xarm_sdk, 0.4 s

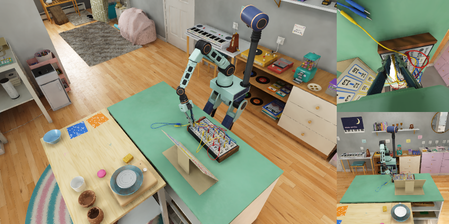R 491 113 83, -2 49 -87, -100 -4 0, 17. Base. Camera 1296 1012 1342, -40 -61 -68, -81 59 -6
arm.set_servo_cartesian([490.9, 112.9, 82.9, 180.0, 29.4, -87.5])
arm.set_gripper_position(103)
base.move(0.0, 0.0, 0.0)

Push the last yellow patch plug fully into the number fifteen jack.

arm.set_servo_cartesian([490.9, 106.7, 99.6, 179.9, 29.6, -87.6])
arm.set_gripper_position(116)
base.move(0.0, 0.1, 0.0)
